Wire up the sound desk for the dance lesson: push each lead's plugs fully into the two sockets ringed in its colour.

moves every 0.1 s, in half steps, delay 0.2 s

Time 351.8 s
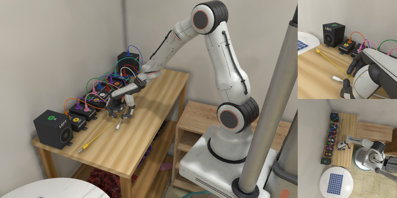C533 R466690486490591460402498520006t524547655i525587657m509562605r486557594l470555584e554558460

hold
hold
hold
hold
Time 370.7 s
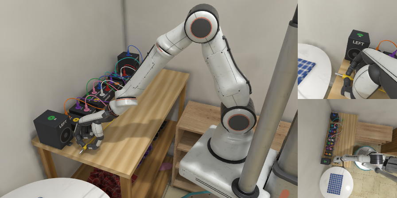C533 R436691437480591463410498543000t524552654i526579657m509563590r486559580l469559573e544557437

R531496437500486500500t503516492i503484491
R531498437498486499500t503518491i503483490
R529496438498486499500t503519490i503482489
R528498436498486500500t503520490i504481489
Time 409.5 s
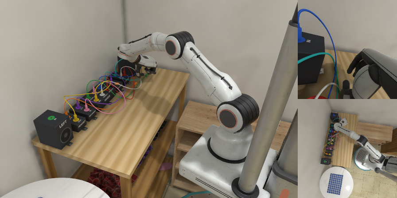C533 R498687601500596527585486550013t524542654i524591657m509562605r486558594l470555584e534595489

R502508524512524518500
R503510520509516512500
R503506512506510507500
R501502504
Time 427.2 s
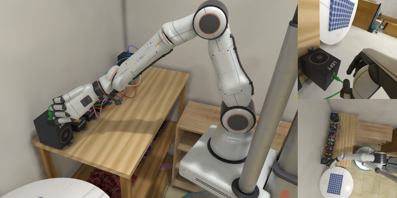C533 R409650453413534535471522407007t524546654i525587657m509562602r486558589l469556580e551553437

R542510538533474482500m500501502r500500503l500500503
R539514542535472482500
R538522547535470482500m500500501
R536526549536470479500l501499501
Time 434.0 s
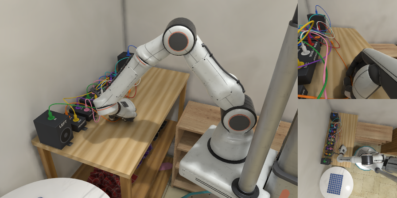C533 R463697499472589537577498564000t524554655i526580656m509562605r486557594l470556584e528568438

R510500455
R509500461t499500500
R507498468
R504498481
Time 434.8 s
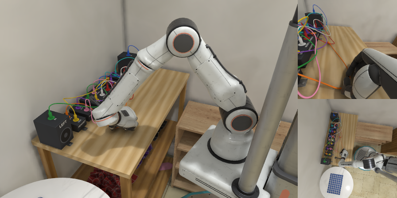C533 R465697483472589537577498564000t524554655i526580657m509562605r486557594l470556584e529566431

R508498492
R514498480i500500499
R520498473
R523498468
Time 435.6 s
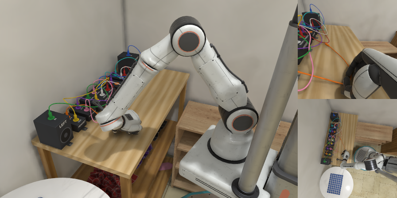C533 R471697475472589536576498564000t526553655i526580656m509562605r486557594l470556584e532563427

hold
Rt496501499
R504496501t496498499i499503500
R503476505t496493499i499507500
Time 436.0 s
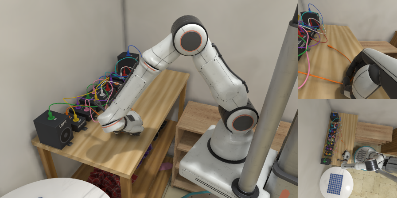C533 R472697475472589536577498564000t526553655i526580656m509562605r486557594l470556584e532563427

R506456515500502500500t496492499
R509456545498506500500t500494500
R514472579498512499500t502499501
R518486603498516499500
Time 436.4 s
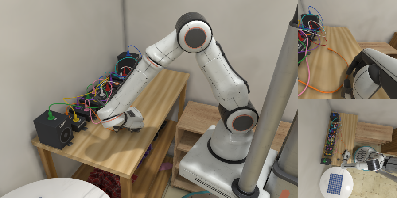C533 R473691477472589536577498564006t522547654i525586656m509562605r486557594l470556584e536561428

R520492612500516498500
R521494608500516500500
R521496600500516500500
R518496584502512500500
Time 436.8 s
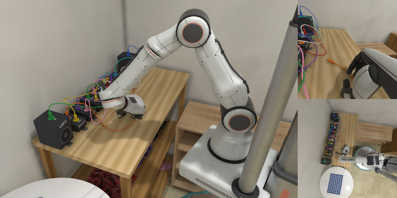C533 R477688502478590537584499554006t524547655i525586656m509562605r486557594l470556584e537561439

R515498573502510500500
R509506557502508500500
R504510542502506500500
R499508523
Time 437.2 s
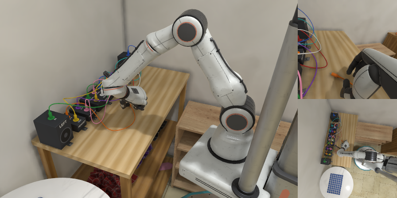C533 R480688516481591537588499547006t524547655i525586656m509562605r486557594l470556584e536563445

hold
hold
hold
R496502511
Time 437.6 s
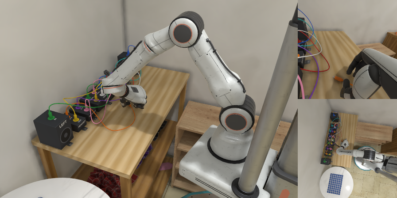C533 R480690521482591538589498546006t524547655i525586656m509562605r486557594l470556584e534565448

R489506525500502500500
R486510530500504500500
R486510526500504500500
R493514516
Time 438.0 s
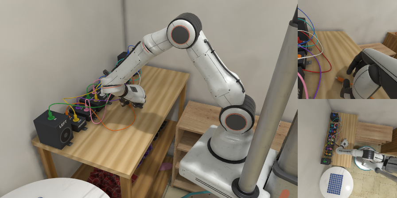C533 R478691524483591539589498545006t524547655i525586656m509562605r486557594l470556584e532566450

R499518506
R502518500500500502500
R502516500
R504514499
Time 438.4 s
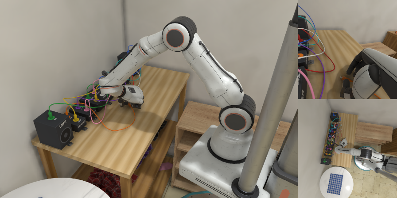C533 R476695527484591539590498543006t524547655i525586656m509562605r486557594l470556584e529570452

R504512499
hold
hold
hold
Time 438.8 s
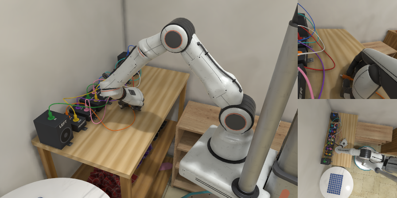C533 R476697527483591539590498543006t525547654i525586656m509562605r486557594l470556584e528571453

Rt499505500i500496500
R502500500
Ri500496500
Rt500503500i501495500
hold
Rt500498500i500499500
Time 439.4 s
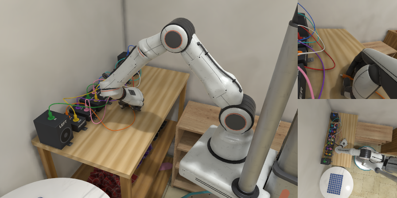C533 R476697527483591539590498543000t524552654i525583656m509562605r486557594l470556584e528571453

Rt501505497i501494496m500499499r500500498l500500499
Rt501513494i502488493m500499495r500500496l501500496
Rt502519491i503483490r500500496
Rt501514493i502488493m500500495r500500496l501501496
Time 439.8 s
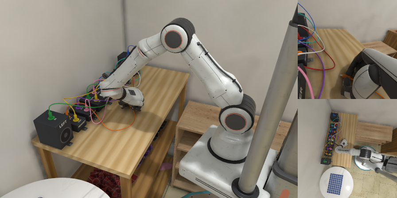C533 R476698527483591539590498543000t525552654i526580656m509562605r486557594l470556584e528571453

Rt501510495i502490495m500500495r500500496l501501496
Rt500507497i501493497r500500496
R502494501m500500496r500501496l500501497
R501474504500496500500m500500496r500501496l500501497
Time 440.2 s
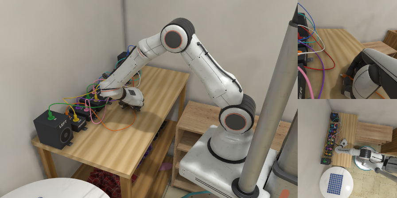C533 R476698527483591539590498543000t525554653i526579655m509562598r486557588l470557579e528571453

R498452511498490499500
R493450522495474495500t502509496i502491496m500500496r499501496l500501497
R485460534492460492500m500501497l500501497
R485470541491450490500t502511495i502489495r499501497
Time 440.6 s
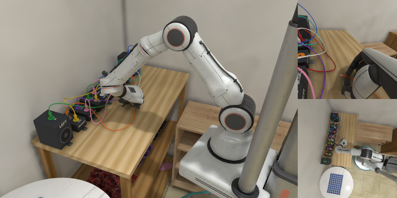C533 R476693528482591538589498546000t524553654i526579656m509562593r486558583l470558575e530569452

R485474541493444487500t501514493i502487493m500502498r500502498l500501499
R486476538495440487500t502516492i503485492
R486478536497438486500t502518491i503484491r500502499
R488478536499438486500t502519490i503482490
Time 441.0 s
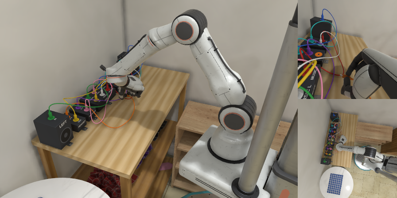C533 R472685536479595523562495578000t525553654i526579656m509563589r486559580l469559572e540563453

R486476536501440487500t503519490
R488476536502440489500i504482489
R488476536504438491500
R488478536506438492500
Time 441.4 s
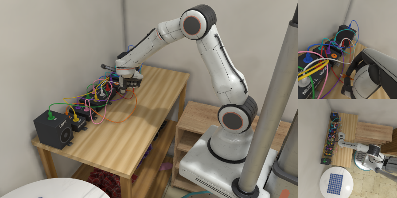C533 R469682543481597513526492596000t524554654i526579656m509564589r486561579l469560572e545560455

R485480534509440494500
R487482534512440497500
R489484531514438499500
R490486527515438501500
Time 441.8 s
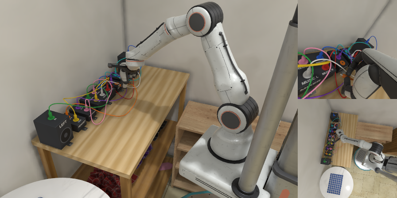C533 R466678550484598509480488597000t524554654i526579656m509564589r486561579l469560572e550559458

R489486525515440501500
R491484525519442502500
R491482523521442503500
R491484523526444504500
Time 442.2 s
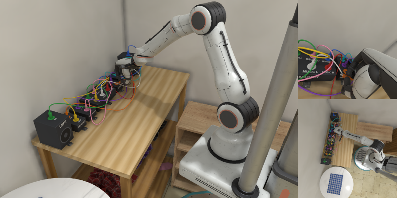C533 R463676556482598512438479576000t524554654i526579656m509564589r486561579l469560572e554560463

R492488520528444504500
R492490518528444506500
R492492518530446505500
R493494516532448507500
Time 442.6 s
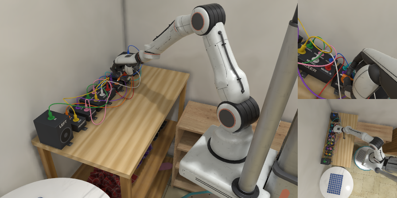C533 R460672561475594521413468539000t524554654i526579656m509564589r486561579l469560572e555563470

R495494514532450507500
R497494513533450509500
R496494511533450511500
R498496511535450510500
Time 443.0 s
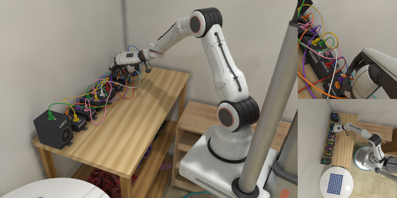C533 R458670566462587531408462494000t524554654i526579656m509564589r486561579l469560572e556568478

R498496509538452512500
R498496509540454513500
R497494507540456513500
R497494507540456513500
